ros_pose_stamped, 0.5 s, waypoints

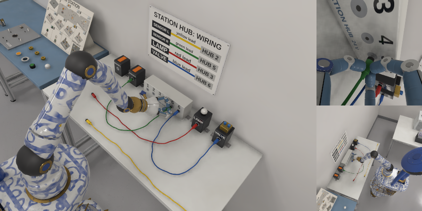R 668 -65 50, 82 -33 -47, 17 -64 75, 9, tips 0 -15 132, 8 5 131, -10 8 133. Base. Camera -17 -563 970, 53 43 -73, 68 -73 6
pose: {position: {x: 0.6677, y: -0.0650, z: 0.0500}, orientation: {x: 0.814, y: 0.264, z: 0.395, w: 0.334}}
gripper: {position: 0.0089}
thumb: {thumb_x: 0.0000, thumb_y: -0.0149, thumb_z: 0.1317}
index: {index_x: 0.0080, index_y: 0.0053, index_z: 0.1314}
middle: {middle_x: -0.0101, middle_y: 0.0079, middle_z: 0.1326}
base: {forward: 0.0000, left: 0.0000, turn_left: 0.000}

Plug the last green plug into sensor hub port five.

pose: {position: {x: 0.6746, y: -0.0649, z: 0.0501}, orientation: {x: 0.806, y: 0.256, z: 0.411, w: 0.339}}
gripper: {position: 0.0000}
thumb: {thumb_x: -0.0010, thumb_y: 0.0031, thumb_z: 0.1157}
index: {index_x: 0.0012, index_y: -0.0007, index_z: 0.1268}
middle: {middle_x: 0.0089, middle_y: -0.0121, middle_z: 0.1075}
base: {forward: 0.0001, left: 0.0000, turn_left: 0.000}
